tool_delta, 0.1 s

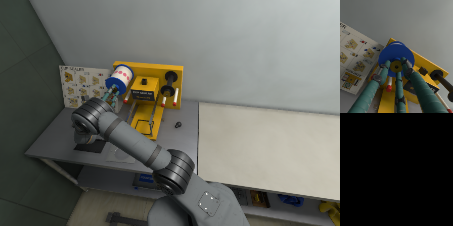R -311 523 655, 14 0 99, 29 -96 -4, 36. Base. Head -15 47. Camera 808, 0 73 68, 100 0 0

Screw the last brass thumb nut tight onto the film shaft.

R499499500501500533488 B500500500
